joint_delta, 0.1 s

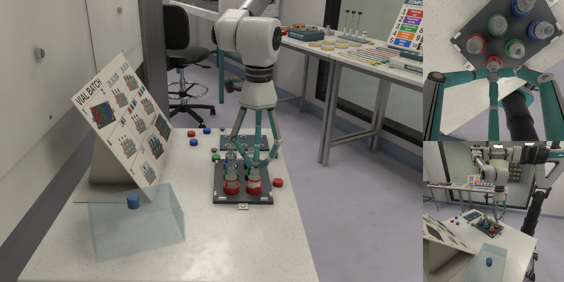R joints 94 74 -116 115 -99 70 42, 377 -315 92, 0 1 -100, -100 -2 0, 15, tips 0 -13 199, 11 7 199, -13 8 199. Torso joints 489. Base. Camera 709 395 536, -27 -85 -45, -95 31 -1

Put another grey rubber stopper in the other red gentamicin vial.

R495498498499491494504485t500505499i494496498m507496498 B500500500
